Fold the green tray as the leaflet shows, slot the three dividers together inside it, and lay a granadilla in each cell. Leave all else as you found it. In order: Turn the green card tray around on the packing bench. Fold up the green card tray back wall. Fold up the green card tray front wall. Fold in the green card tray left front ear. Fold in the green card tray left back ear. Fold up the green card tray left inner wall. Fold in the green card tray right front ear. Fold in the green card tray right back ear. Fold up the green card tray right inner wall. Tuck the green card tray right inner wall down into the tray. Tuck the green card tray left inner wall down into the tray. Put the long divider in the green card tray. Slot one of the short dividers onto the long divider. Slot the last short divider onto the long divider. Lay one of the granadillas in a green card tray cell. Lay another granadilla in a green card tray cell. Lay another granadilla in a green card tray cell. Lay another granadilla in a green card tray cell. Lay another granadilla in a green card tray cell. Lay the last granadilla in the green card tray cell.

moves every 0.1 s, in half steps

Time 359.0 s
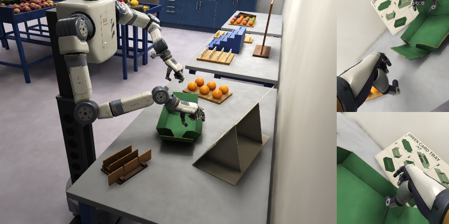C530 R538674532536593501593464503046t514505621i515588622m506544574r490540566l478539560e419654512 L516665624505600497414505550030t516484607i516421607m506456574r490460567l478461560e475603718

R496496500
L496498500
hold
hold
hold
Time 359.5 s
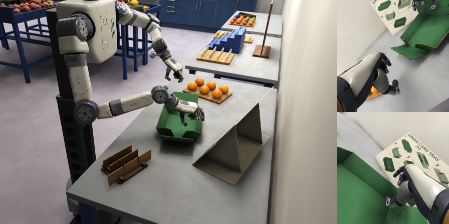C530 R537673532535593501593465503046t514505621i515588622m506544574r490540566l478539560e419654512 L515664624505600498414505550030t516484607i516421607m506456574r490460567l478461560e475603718

Lt500501502i499499504m500500502
Lt501506510i500492512m499499516r500501505l501501501
Lt501515515i502482516m498484536r499496530l502504516
Lt500523513i505477511m498452545r495465552l498485541
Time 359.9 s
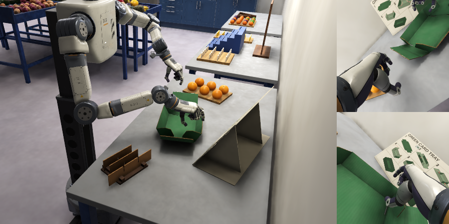C530 R537673532536593501593464503046t514505621i515588622m506544574r490540566l478539560e419654512 L515664624505600498414505550053t517495621i517406623m505449603r490460587l480465571e475603718

Lt498519506i505487505m499442532r497443546l493450544
Lt500511501m500462513r497446522l492437524
Lt499505499i501498500m500481501r502465503l494455502
Lm500492499r501484498l499480493
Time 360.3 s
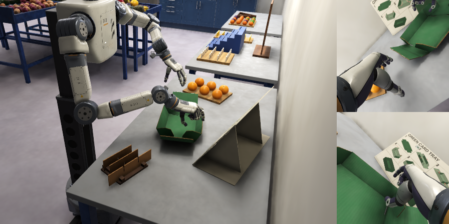C530 R537673532536593501593464503046t514505621i515588622m506544574r490540566l478539560e419654512 L515664624504600498414505550096t516511623i521397625m504398626r487398623l471402606e475603718

Rt499501500 Ll500491495
Rt500499501i501501501m500500502 Lr500497499l501495497
Rt501495502i502506502m499501515r500498507l501500502
Rt502489503i504509503m498519539r499505532l502497517
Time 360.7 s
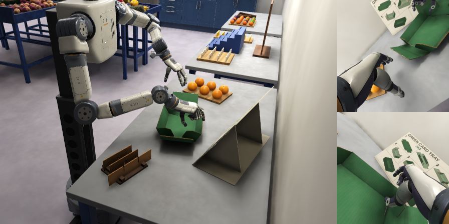C530 R537673532536593501593464503052t514502623i516593624m506543585r490539571l479538561e419654512 L515664624505600497414505550096t515512623i521396625m504394625r487393621l473398604e475603718

Rt502487501i505513501m498543546r497535553l498515542
Rt501489500i504508501m499553532r499561545l493550544
Ri502506499m500539511r498558521l492562523
Rt500497499m500522500r499529502l494545501
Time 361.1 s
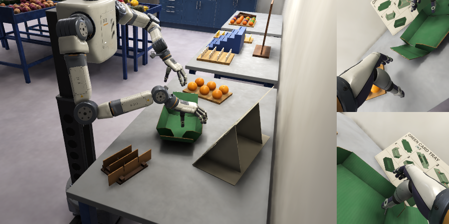C530 R537673532535593501593464503096t515489623i521604625m504598626r488599623l472590608e419654512 L515664624505600497414505550096t515512623i521396625m504394625r487393621l473398603e475603718

Rm500512500r499513498l499521493
Rr500506499l500508496
R500504498m500503500l501504498
R499524490l500503499 L500504498
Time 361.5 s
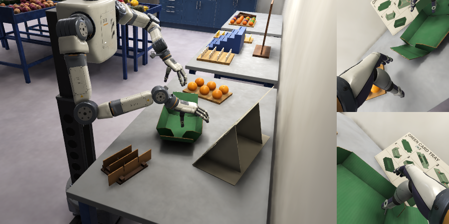C530 R537674532536593501593464503096t515488623i521605624m504607626r488607622l472604602e419654512 L515664624505600497414505550096t515512623i521396625m504394625r487393621l473398603e475603718

R498548480l500501500 L499508494
R498558482 L499514492500498502500
R499552490 L501518490
R500538500 L501520490502498504500
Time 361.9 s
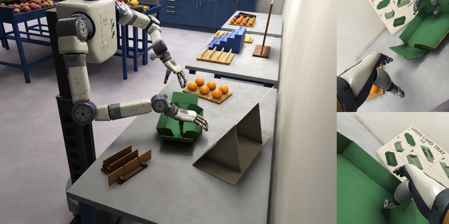C530 R537684529535593501593465502096t515488623i521605624m504607625r488607622l472604602e417654512 L515667622504600498413504550096t515512623i521396625m504394625r487393621l473398603e476605717

R500528502500498498500 L501520490
R501518508500486500500 L499520490502498502500
R499514510500474500500 L499520490502496502500
R497514512500462500500 L501520488
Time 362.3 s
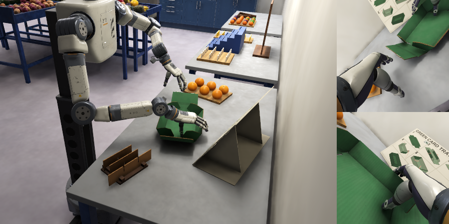C530 R537686531535593505592464513096t514488623i521605624m504607625r488607622l472604602e418652508 L515671620502600499412502548096t515512623i521396625m504394625r487393621l473398603e477608714

R496516515500458500500 L503518490500498502500
R496516515500456500500 L501514492500500502500
R492518517500458500500i501499500 L501510494
R491518513502462498500e529446440
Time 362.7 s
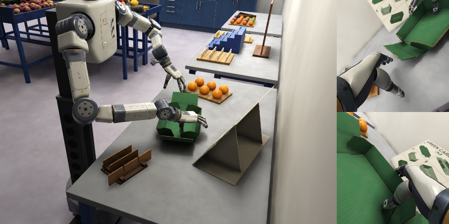C530 R536686535532594514585465538096t516488623i520607623m504607625r488607622l472604602e424641491 L515673619501600499412501548096t515512623i521396625m504394625r487393621l473398603e478610712

R491520509502470498500i502498501
R492520503502482500500
R494520503500490500500i502497501
R494520503t497500499i502495501
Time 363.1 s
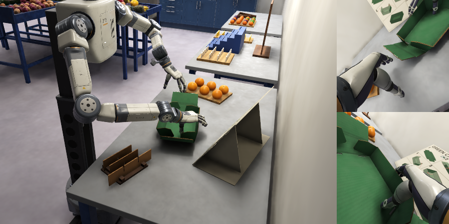C530 R536686536530594518581465547096t518488623i521608623m504607625r488607622l472604602e428635486 L515673619501600499412501548096t515512623i521396625m504394625r487393621l473398603e478611712

Rt496501499
Rt496503500i501494502
Rt496505501i501491503
Rt496505502i501489504
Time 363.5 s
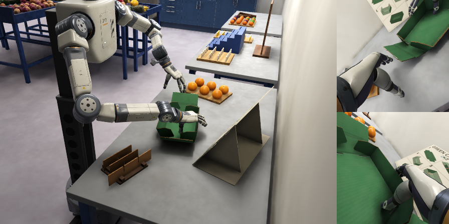C530 R536686536530594518581465547096t517489622i521605624m504607625r488607622l472604602e428635486 L514673619501600499412501548096t515512623i521396625m504394625r487393621l473398603e478611712

Rt495505501i501488504
Rt495505501
Ri500492502
Rt495504500
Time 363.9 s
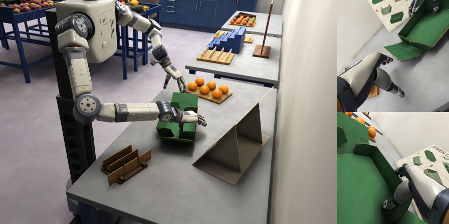C530 R536686536530594518581465547096t516489623i521598626m504607625r488607622l472604602e428635486 L514673619501600499412501548096t515512623i521396625m504394625r487393621l473398603e478611712

Ri500495501
hold
Rt495504501i500496501 L506502497
Ri500497500
hold
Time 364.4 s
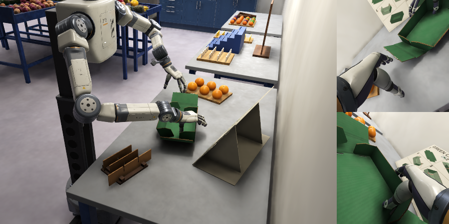C530 R536686536530594518581465547095t514492623i521597626m504607625r488607622l472604602e428635486 L515673619501600499412501548096t515512623i521396625m504394625r487393621l473398603e478611712

Rt497502500i500498500
Rt498502500i500497501
R498518500t498501500i499496501
Ri499496501
Ri500497501
Rt498502500 L502502496500498500500
R498518498502502498500i501499500 L496504466497480488500e509536469
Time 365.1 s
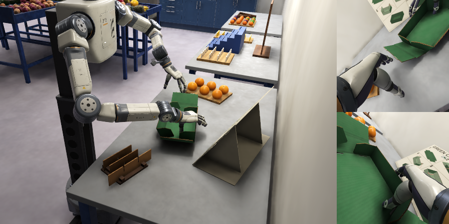C530 R536686536530594518581465547096t515491623i520597626m504607625r488607622l472604602e428635486 L515673618502600499412502547096t515512623i521396625m504394625r487393621l473398603e478611712

R498518498502508498500t499502500 L488504427489458471500e508588427
R498518498t499502501i500499500 L476502398484446451500e497632384
Ri500499500 L471500389483444440500e479648353
Ri499500500 L466502393489446443500i501498499e469634336
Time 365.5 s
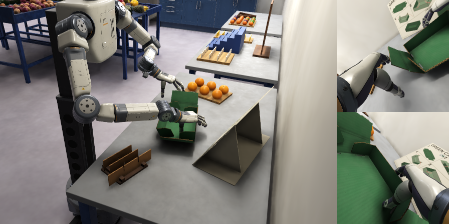C530 R536686535530594516583466544095t514492623i521596626m504607625r488607622l472604602e427636487 L512673600534594496407535513096t515512623i520396625m504394625r487393621l473398603e478632693

Rt500501500i500500501 L469504403494448450500e459612332
R498518500502500496500t500500499 L477504418500454468500i501497499e447584351
L486504431502466484500e444560380
Rt500501501i500498500 L520502447502480496500i501495498e454538419
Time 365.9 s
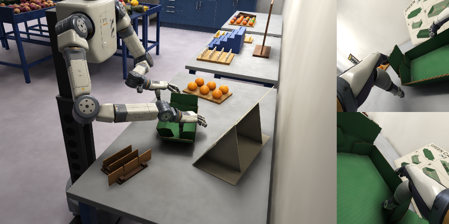C530 R536686535531594516583465544096t515492622i521599626m504607625r488607622l472604602e426636487 L508673585552585507416552488096t515512623i521395624m504394625r487393621l473398603e469650664

Ri500499500 L558502463500494500500i501497499e473520457
L565502472500522502500e499500508
Ri501501499 L541504471500552504500e522482554
Rt501499499 L515506472505564509500e538470568
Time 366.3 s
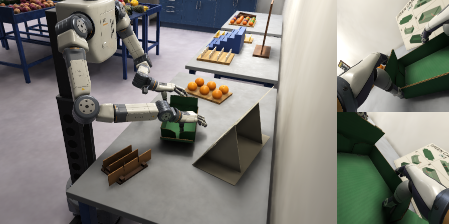C530 R536686535531594516583465544095t515493624i521598626m504607625r488607622l472604602e426636487 L517674579550586498414550505096t514514622i521392623m504394625r487393621l473398603e467651663

L505508471514558517500e544468549
Ri500505499 L503510471525546521500t501498501i502500500e546470517
Rt503500500i500506499 L505512471533536522500i503501500e545472493
Ri500505499 L507516477537524524500i503502501e541478471
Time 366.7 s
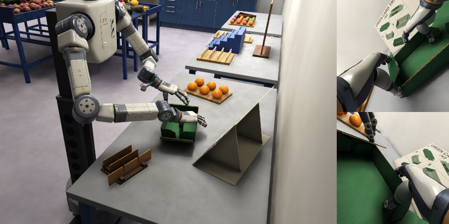C530 R536686535531594516583465544096t514492623i521604624m504607625r488607622l472604602e426636487 L517676575538593500414535537096t515513623i520392623m504394625r487393621l473398603e476645668

Rt503500500 L509518487539512526500t501498501e535484454
Ri500501500 L509518495537500524500i502503501e527490451
Rt503500500 L510516499530494519500t500498501
L508512501519494512500
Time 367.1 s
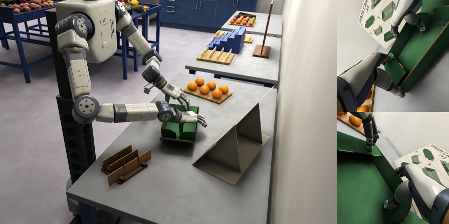C530 R536686535531594516583465544096t515492623i521607624m504607625r488607622l472604602e426636487 L518678574524595521411513543096t516512623i523394624m504394625r487393621l473397603e481642659

Li500502501
Rt503500501
Li499502501
Ri500498501 Lt499499500
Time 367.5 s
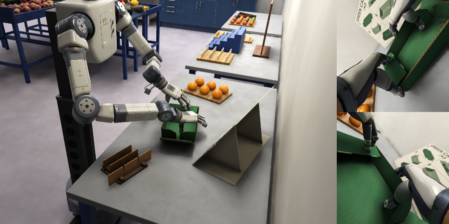C530 R536686535531594516583465544096t515492623i521606624m504607625r488607622l472604602e426636487 L518678575523595523410512543096t516511623i522394624m504394625r487393621l473397603e482642657

hold
Rt504500500 L506502503503504508500t499497501i499512501m500513500r500513500l500510505
L511496507508512521500
L515490510514520531500i499514501m500513501r500512500l500510504
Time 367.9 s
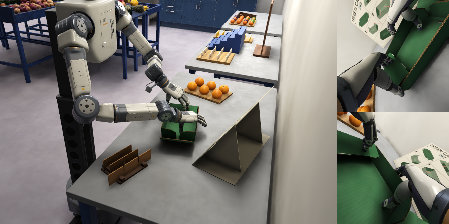C530 R536686535531594516583465544096t515492623i521606624m504607625r488607622l472604602e426636487 L518678575517595525412503547092t516511623i521405625m504403625r487405621l472406608e483641658

L519488508516526534500t499501500i500512500m500513501r500512500l500511502
Ri499499500 L519490506512530531500i500512500m500513500r500512500l500512501
L517496506505532524500i500511500m500512500r500512500l500506500
L515502508495534513500t500496501i500506500r500504500l500502500
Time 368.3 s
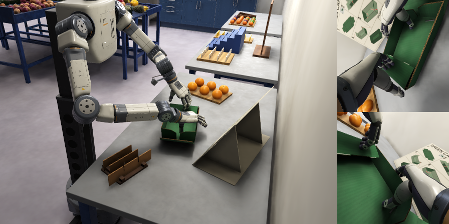C530 R536686535531594516583465544096t516492623i520605624m504607625r488607622l472604602e426636487 L521676577506596528424486564079t515512623i521416625m504418625r487419622l473418609e488636660

Rt504501501i500501500 L513508511488534503500t500478504i500508500m500501500r500502500l500499500
Ri501501500 L513512509484534500500t501462502i499515498m500504499r500501500l500501500
L511512509482534498500t502453496i499521496m500508498r500502500l500502500
Rt504499500 L511514507480536498500t502465492i499519496m500509498r500503500l500503500e497484559
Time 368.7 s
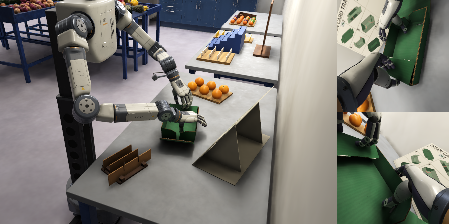C530 R536686535531594516583465544096t516493624i521607624m504607625r488607622l472604602e426636487 L523676578512598516441494581032t513476625i520433623m504424624r487421622l472419609e488635670

L511516505480536500500t504473491i500516497m500514499r500508500l500508500
L512516501482536502500t504481492i500516498m500517499r500519500l500519500
L514516498487536506500t504492497i500509500m500512500r500518500l500517500
Ri501498501 L514518498491536509500t503500500i500503501m500505500l500512500
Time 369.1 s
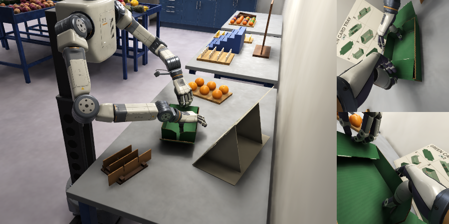C530 R536686535532594516582465544096t515493624i521607624m504607625r488607622l472604602e426636487 L525676578513599502463503593010t515468622i521446622m504440623r487439622l472437609e489630679

L516520498495536511500t502503501i500498501m500500501
L518522498497536510500t500506502i500496502m500498502r500502500
L520522498497536510500t499507502i500495502m500497501
L520524498499536512500t497507502i500480502m500485501r500486500l500484500
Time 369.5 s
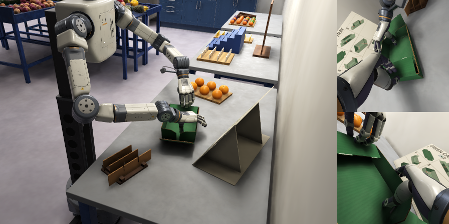C530 R536686535532593516582464544096t515493624i521607624m504607625r488607622l472604602e426636487 L526676577506600497486504599017t519472622i521443624m504438625r487442622l472440609e494624679

Rt505498499 L516526496499536512500t496508502m500485501r500481500l501480500
L511520493499538508500t498501501i500493501m500497501r500492501l500492500
Rt505499500 L507512493498538504500t499504501i500496501m500495502r500495500l501496499
Rt507500500 L500512498500530502500t500505500i500495500m500493501r500496499l500496500
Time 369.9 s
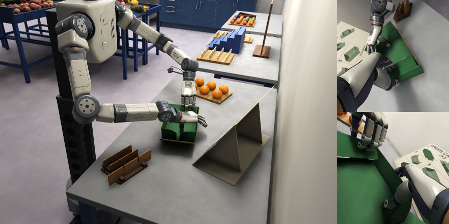C530 R536686535531594516583465544096t516492623i522606624m504607625r488607622l472604602e426636487 L528679577500600496511504599036t515479625i521428626m504429625r487427622l472425609e497622675

R496518504 L496516500502516502500t500505500m500490501
Rt506499500i500498501 Lm500492501l500497500
Rt505500500 L498510500
Ri499499500
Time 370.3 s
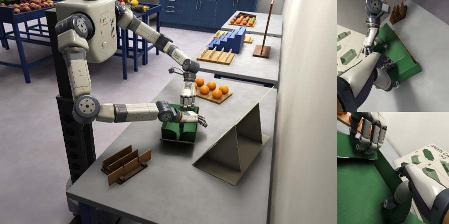C530 R536686535531594516583465544096t516491623i521605625m504607625r488607622l472604602e427636487 L527680577500600496515504599047t515483624i521423625m504419626r487423621l472420609e497622673

R502502500500500500500t504500500 L502502500500500500500m499500500
hold
Rt501500500 Li501500501m500502500
Rt496498500i500502499 Lm500503500
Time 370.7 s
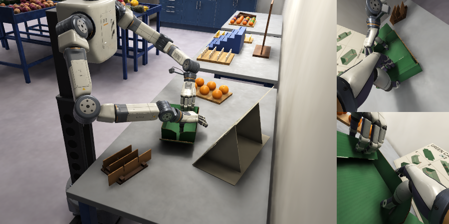C530 R537686535531594516583465544096t520491623i520603625m504607625r488607622l472604602e427636487 L528680577500600496515504599047t515484624i521423626m504420626r487423621l472420609e497622674

Rt496498501i501503499 L500502500m500503500
Rt496498500i501504499 Li500501500m500504500
R498508500t496497499 L498508502502500500500
R494516503502500498500 L494514505504500500500m500504500
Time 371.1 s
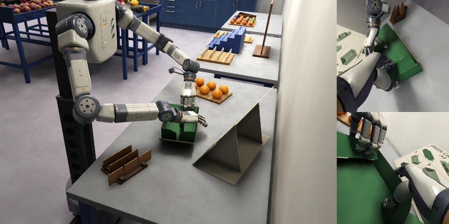C530 R536686535531594516583465544096t517490623i521606624m504607625r488607622l472604602e427636487 L528680577500600496515504599046t515484624i521423626m503421626r487423621l472420609e497622673

R492522503t496496498 L493516507506498501500m501504500
L494512505m501505499
hold
Rt499497499 Li500500499
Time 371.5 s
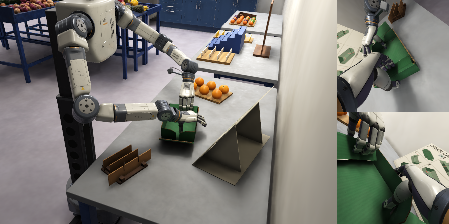C530 R536686535531594516583465544096t514491623i521606624m504607625r488607622l472604602e426637487 L526681578500600498514502599046t515484624i521423626m504422626r487423621l472420609e497622674

Rt499498499i500499500 L502506500
Rt499499500 Lm500504499
Rt500499500 L500508502502500500500t500495500i500504500m500501500r500505500l500504500
Rt500500501 L494518505504502500500
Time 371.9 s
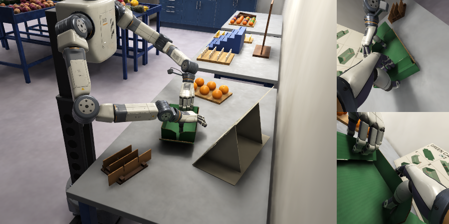C530 R536686535531594516583465544096t515492623i521605624m504607625r488607622l472604602e426637487 L526681578500600499514501599042t515481624i521425625m504422625r487425621l472423609e497623674

Rt500501500 L491526507t500495500m500501500l500504500
Rt500501500 L489532509t500496500i500498500m501500500r500504500l500504500
L491530509502500500500t500496500m500499500r500504500l500505500
L497526510t500496500r500499500l500505500
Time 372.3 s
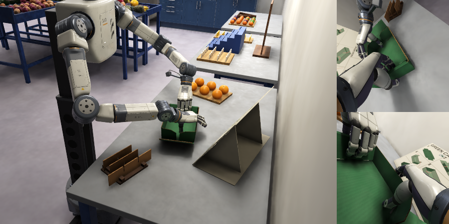C530 R535686535531594516583465544096t515492623i521605624m504607625r488607622l472604602e426637487 L524686579501600500514500599038t515476625i521424625m504422625r487428621l472428609e495624675

Rt501501500 L501520508t500496500l500505500
L505514507t500496500l500505500
L504510504t500496500r501500500l500505500
Lt500496500l501500500
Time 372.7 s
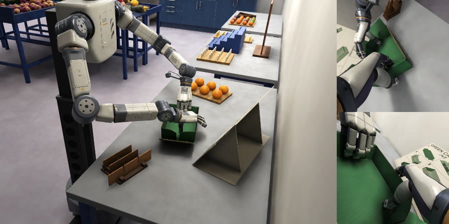C530 R535686535531594516583466544096t515493623i521605624m504607625r488607622l472604602e426636487 L524688581501600500515500599034t516471625i521423625m504422625r487426621l472432610e495625675

Rt501500501 Lt500496500
L504502502t499496500
L504500502t499497500
Rt501500500 L504498500t500496500r499500500
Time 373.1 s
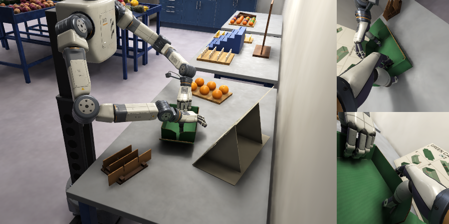C530 R536686535531594516583465544096t515492624i521605624m504607625r488607622l472604602e426636487 L524688581501600500515500599029t515467625i521423625m504422625r488425621l473430610e494625675

Lt500496500i500499500
Lt500496500
Lt500496500
Lt501489496i499506500m500504500r501502500l500495500
Lt503475488i499515498m500508498r501503500
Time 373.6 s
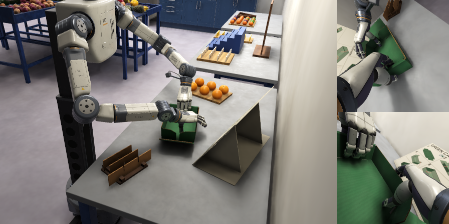C530 R536686535531594516583465544096t515493624i521605624m504607625r488607622l472604602e426636487 L524688581500600500515500599025t515463625i521423625m504422625r487424622l473429610e495625675

Lt505464479i499521495m500512497r501506499
L502498498t505467481r500506499l500501500
L502496496t504467481i500519495m500510497r500506499l500501500
L503494494r500506499
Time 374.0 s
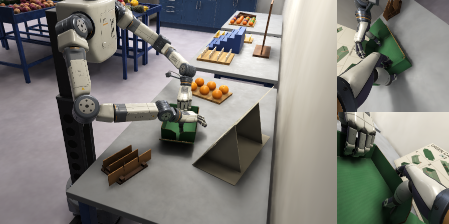C530 R536686535531594516583466544096t515492623i521605624m504607625r488607622l472604602e426636487 L524688582500600500515500599017t515459623i521427624m504426624r488427621l473427610e494625676

Lt504468482r500506499l500501500
Rt502500500 Lm501506499r500505499
Lt504470483i499513497r500504499
Lt504470483i499514497m500505499r500504500l500501500
